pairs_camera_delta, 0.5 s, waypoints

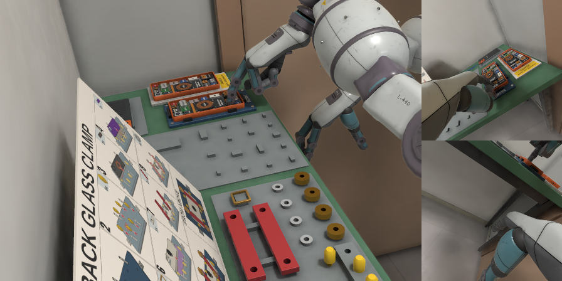R 309 22 1262, 20 81 54, -98 19 8, 119, tips 21 -14 152, 30 130 154, 6 130 154. L 128 -96 1119, 9 84 54, 97 -19 13, 0, tips 45 -96 117, 40 -141 147, 7 -50 81. Base. Camera 1407, -11 -84 -54

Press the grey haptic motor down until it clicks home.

R: position x=+0 y=+0 z=+0 thumb thumb_x=+0 thumb_y=+0 thumb_z=+0 index index_x=+0 index_y=+0 index_z=+0 middle middle_x=+0 middle_y=+0 middle_z=+0 | L: position x=+4 y=+9 z=+5 rotation rx=+0.0 ry=+0.7 rz=-1.0 thumb thumb_x=+0 thumb_y=-1 thumb_z=+0 index index_x=+0 index_y=+11 index_z=+4 middle middle_x=+0 middle_y=+0 middle_z=+0 | base forward=+0 left=+0 turn_left=+0.0
